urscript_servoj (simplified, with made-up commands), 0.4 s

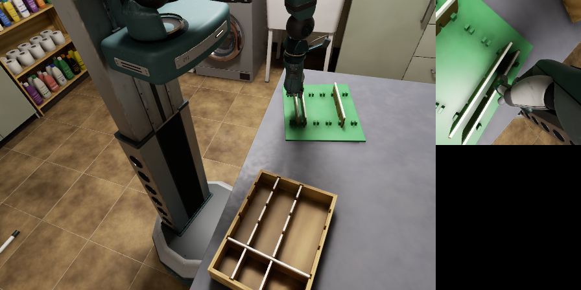R joints -53 56 118 11 124, 279 323 85, -24 51 -82, 23 -79 -56, 0, tips 44 71 103, 21 54 126, 5 40 64. Torso joints 876. Base. Camera 557 -426 671, -45 51 -73, 82 56 -11
servoj([-0.9247, 0.9729, 2.0553, 0.1998, 2.1601])
rq_move(255)
set_thumb([0.044, 0.071, 0.103])
set_index([0.021, 0.054, 0.126])
set_middle([0.005, 0.040, 0.064])
set_torso([0.876])
set_base([0.000, 0.000, 0.0000])

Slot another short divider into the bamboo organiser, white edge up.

servoj([-0.9245, 0.9894, 2.0417, 0.1974, 2.1513])
set_thumb([0.043, 0.071, 0.100])
set_base([0.000, 0.000, -0.0002])
